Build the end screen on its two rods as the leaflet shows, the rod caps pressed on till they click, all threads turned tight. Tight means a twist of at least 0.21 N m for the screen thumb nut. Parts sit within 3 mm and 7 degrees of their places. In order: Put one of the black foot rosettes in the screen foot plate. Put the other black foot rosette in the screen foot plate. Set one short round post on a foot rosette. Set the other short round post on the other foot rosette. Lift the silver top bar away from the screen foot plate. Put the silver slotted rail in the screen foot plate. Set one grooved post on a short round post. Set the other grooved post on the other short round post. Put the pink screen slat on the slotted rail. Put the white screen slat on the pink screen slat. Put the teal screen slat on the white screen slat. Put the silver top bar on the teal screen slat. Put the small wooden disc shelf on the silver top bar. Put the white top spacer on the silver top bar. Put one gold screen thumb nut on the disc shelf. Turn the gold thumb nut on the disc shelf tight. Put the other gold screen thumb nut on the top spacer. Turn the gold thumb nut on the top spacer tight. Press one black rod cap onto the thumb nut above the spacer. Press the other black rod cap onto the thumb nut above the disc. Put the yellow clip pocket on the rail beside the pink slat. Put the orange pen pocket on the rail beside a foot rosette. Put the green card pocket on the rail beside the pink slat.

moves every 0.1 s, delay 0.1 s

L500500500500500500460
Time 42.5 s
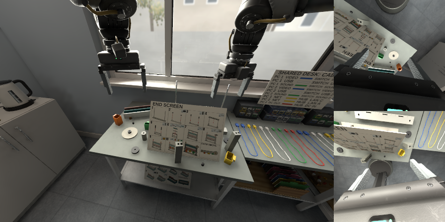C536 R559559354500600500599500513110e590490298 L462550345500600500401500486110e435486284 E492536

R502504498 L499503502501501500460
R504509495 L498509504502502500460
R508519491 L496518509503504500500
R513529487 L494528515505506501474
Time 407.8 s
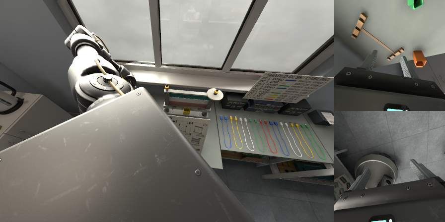C557 R555747152500600500482500402110e585622136 L425685380477595521433500426065e412562368 E555557

L449510478501487502500
L450510476501488501500
L453510476500489501500
L458511477500490501500
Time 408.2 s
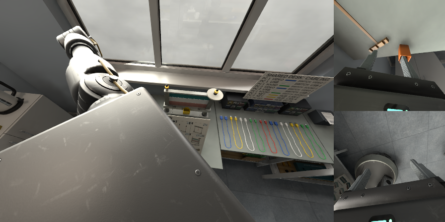C557 R555747151500600500482500402110e585622136 L406689372472594518446500416065e410561367 E555557

L468511483500492501500
L479510489500495500500e504510500
L489507494500497500500e501507499
L495503498e499504498
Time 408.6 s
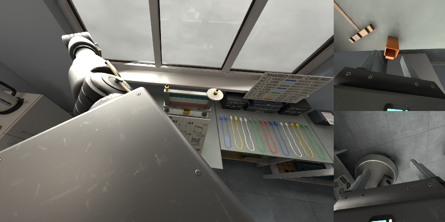C557 R555747151500600500482500402110e585622136 L391694364470594514457500410065e411566367 E555557

hold
hold
L501500500
L499503500
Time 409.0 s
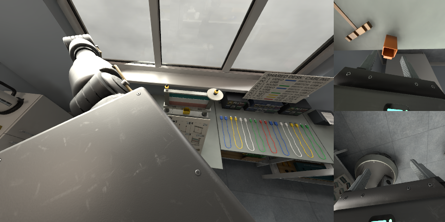C557 R555747152500600500482500402110e585622136 L391695364469594514457500410065e411566367 E555557

L497509501500501500500
L494516502
L492523503
L492523503
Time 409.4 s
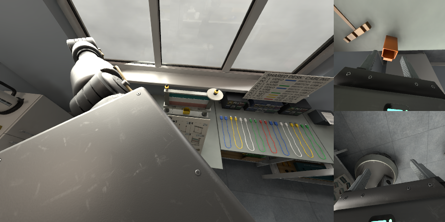C557 R555747152500600500482500402110e585622136 L389699365469594515456500410065e414573368 E555557

L494518503
L496511502
hold
hold
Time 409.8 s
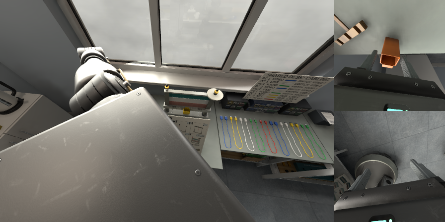C557 R555747151500600500482499402110e585622136 L386706365469594515456500410065e416578367 E555557

hold
hold
L500500500500500500475
hold
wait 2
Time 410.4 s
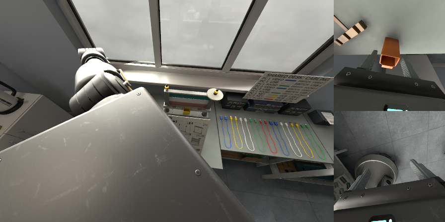C557 R555747151500600500482499402110e585622136 L386706365469594515456500410065e416578367 E555557

hold
hold
L501496500
L503490500500501500494
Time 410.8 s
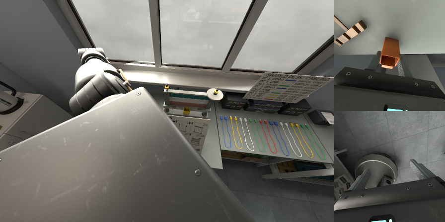C557 R555747152500600500482500402110e585622136 L386706365469594515456500410044e416579367 E555557

L512483500500503500500
L524476501499506500500
L536471502499509499500
L543469504499512499500
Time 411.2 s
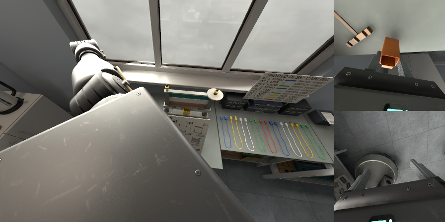C557 R555747151500600500482500402110e585622136 L396696366471594516449499414044e412568368 E555557

L548469504498513499500
L549470504498514500500
L549469505498514500500
L548470505498515500500
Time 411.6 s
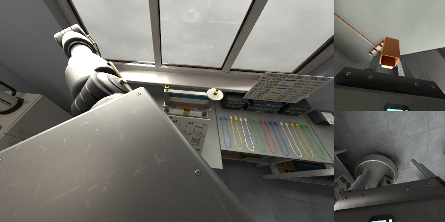C557 R555747152500600500482500402110e585622136 L414685367475595519435498424044e409560367 E555557

L550470505498516500500
L550471505497516500500
L550471505497515500500
L550472505497516500500
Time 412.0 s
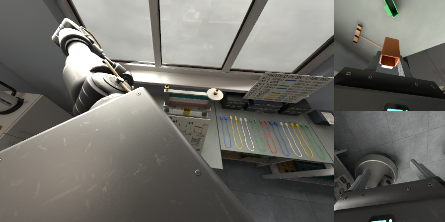C557 R555747152500600500482500402110e585622136 L434672369480596521419496441044e409556367 E555557

L550473505498516500500
L551473505498516501500
L547477504498515501500
L539483504499512501500
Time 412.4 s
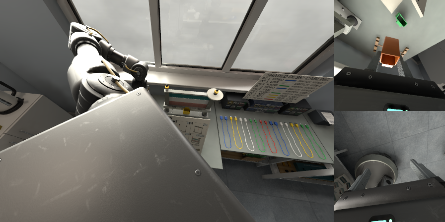C557 R555747152500600500482500402110e585622136 L456660371485596522408494462044e416560371 E555557

L533488503499509501500
L532489502498509501500e530504513
L533489502498509501500e534494515
L535489503499509501500e536488516
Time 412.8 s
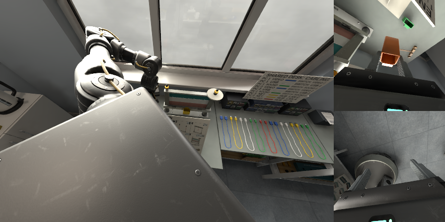C557 R555747151500600500482500402110e585622136 L470654372487597522403493477044e427564376 E555557

L537489504499510501500e538489513
L544489504499512501500e544487513
L551489504499513501500e552482513
Re500501499 L556490505499513501500e558476509
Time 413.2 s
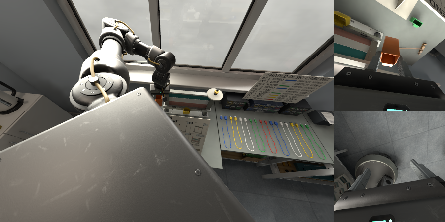C557 R555747152500600500482500402110e585622136 L487650373489597522401491493044e443559382 E555557

L557493505498513501500e556478505
Re500499501 L550499504498511500500e547487501
L540507503499509500500
L523518502500506500500
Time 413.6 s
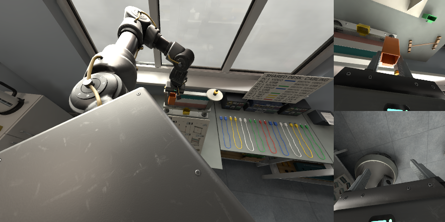C557 R555748152500600500482500402110e584622136 L509649375492597522401489510044e466551384 E555557

L509527501
L500533501
L499533502
L500535503
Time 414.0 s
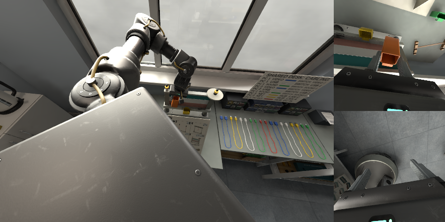C557 R555747151500600500482500402110e585622136 L513660376492597522402489513044e474557383 E555557

L500538502
L500535501
L500532501
L500530501
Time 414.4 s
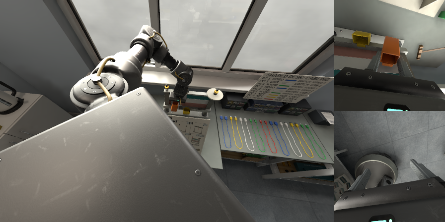C557 R555747151500600500482500402110e585622136 L513675377492597522402489513044e476567382 E555557

L499529500502500499500
L499523500505500499500
L500518501508501499500
L501515503509501499500
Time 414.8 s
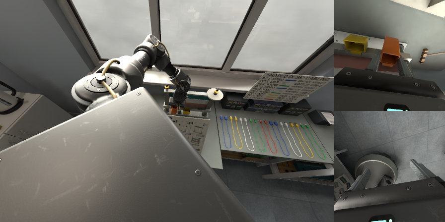C557 R555747151500600500482499402110e585622136 L513686377493596527401489513044e479575380 E555557

L501514504507501499500
L501512503504501499500
L500509502
L499505500
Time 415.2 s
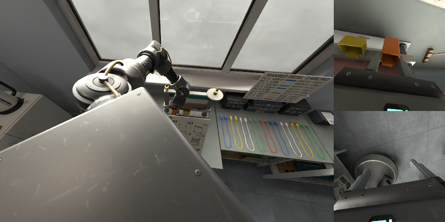C557 R555747152500600500482500402110e585622136 L513692379495594535402489514044e482580378 E555557

hold
hold
hold
L498500502
L497499504499500500500
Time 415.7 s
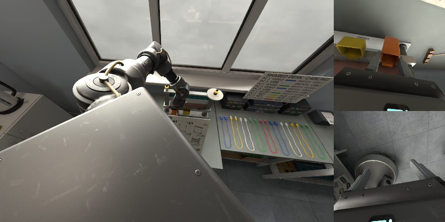C557 R555747152500600500482500402110e585622136 L513693378495593535401490514044e482581378 E555557

L496499505
L496499504499499500500e501495501
L497500502e504494501
L500502501
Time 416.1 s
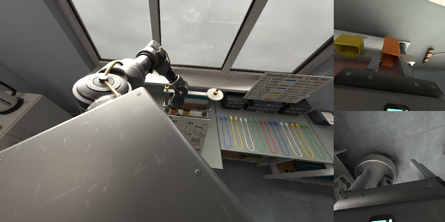C557 R555747151500600500482500402110e585622136 L512693380495594534401490513044e481580379 E555557

L501503501
L502503501
L502503501
L501503501
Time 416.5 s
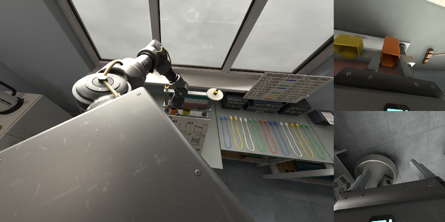C557 R555747152500600500482500402110e585622136 L512693380494594533401490513044e482579379 E555557

hold
hold
hold
L501502501500500498500e503497500
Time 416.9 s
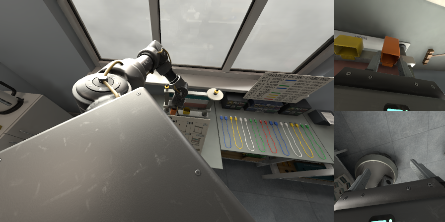C557 R555747152500600500482500402110e585622136 L512694380494594533401490513044e483580379 E555557

L501503500500500496500e503493501
L501503500499500494500e502491502
L500503500499500494500e501491502
L500504500500500495500e502494501
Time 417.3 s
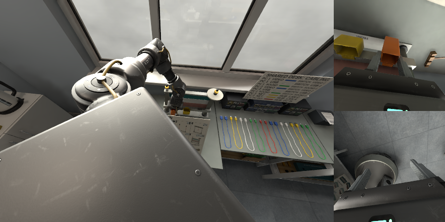C557 R555747152500600500482500402110e585622136 L512695380500595533401496513044e483577379 E555557

L499504500500500497500e503497500
L499503500
hold
hold
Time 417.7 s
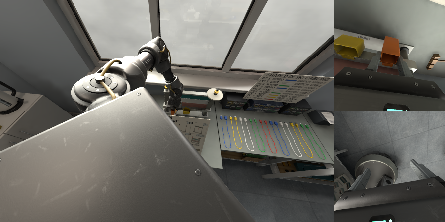C557 R555747152500600500482500402110e585622136 L512697380504594532401500513044e484576379 E555557

hold
hold
L500501500
L499502500
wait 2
L499502500499500500511
hold
